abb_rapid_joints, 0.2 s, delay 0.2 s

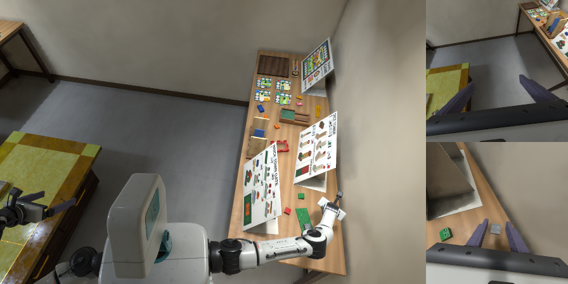R joints 48 85 -88 52 -76 20 16, 371 -849 63, 42 -45 -79, -74 -67 0, 50. L joints 92 124 -47 127 -57 82 -2, 295 419 451, 65 -20 -73, -27 -96 1, 128. Torso joints 388. Base. Camera -172 -166 1391, 61 -3 -80, -5 -100 0
T_ROB_R: MoveAbsJ [47.8,85.4,-88.4,51.7,-75.9,19.6,15.6], vmax, fine, tool0;
T_ROB_R: g_MoveTo 50.5;
T_ROB_L: MoveAbsJ [92.0,123.9,-46.8,127.5,-57.1,81.9,-2.0], vmax, fine, tool0;
T_ROB_L: g_MoveTo 128.0;
Set_torso [388.0];
Set_base [0.0,0.0,0.0];

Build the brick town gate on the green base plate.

T_ROB_R: MoveAbsJ [44.4,82.1,-88.5,47.7,-69.5,17.1,10.8], vmax, fine, tool0;
